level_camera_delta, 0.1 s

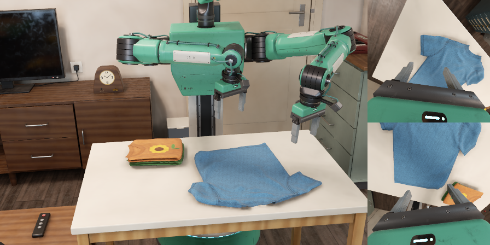R 145 583 1461, -4 99 11, -84 3 -55, 97. L 379 622 1323, -5 99 12, -83 3 -56, 81. Base. Camera 1586, -1 39 92, 100 3 0

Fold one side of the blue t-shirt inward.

R508486526503515502504 L505492509502516502503 B500500500
